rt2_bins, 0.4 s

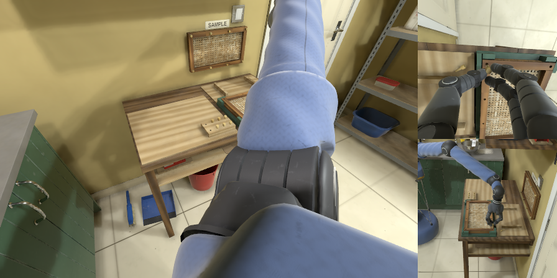R 220 -1240 109, -8 3 -100, -80 59 8, 0, tips 0 -12 176, 15 15 178, -15 5 176. Base. Head -63 42. Camera 90 -85 583, 34 -66 -67, -89 -45 0

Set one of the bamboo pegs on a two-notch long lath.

0 129 127 121 131 128 128 255 128 128 128 128 128 128 128 128 128 128 128 128 128 128
